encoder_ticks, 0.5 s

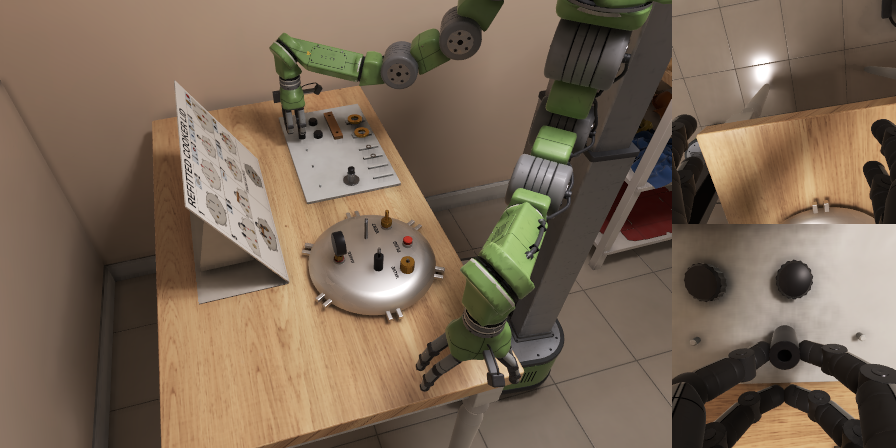R joints 19 22 22 57 136 125 21, 566 -366 817, 0 0 -100, -10 99 0, 17, tips 18 -15 146, 18 17 146, -18 6 143, -18 -7 143. L joints 52 -7 79 39 123 144 -114, 356 552 938, 0 -1 -100, 100 -8 0, 126, tips 18 74 147, 18 -74 147, -18 -74 147, -18 74 147. Torso joints 715. Base. Camera 613 937 1730, -8 -69 -72, -99 15 -3
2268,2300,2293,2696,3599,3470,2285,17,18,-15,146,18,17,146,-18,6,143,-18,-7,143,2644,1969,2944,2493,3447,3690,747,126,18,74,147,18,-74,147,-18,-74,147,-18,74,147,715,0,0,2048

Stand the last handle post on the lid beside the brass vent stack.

2228,2228,2393,2750,3505,3611,2232,2,18,-8,144,18,8,143,-18,8,143,-18,-8,144,2645,1969,2943,2493,3448,3690,746,126,18,74,147,18,-74,147,-18,-74,147,-18,74,147,715,0,0,2048
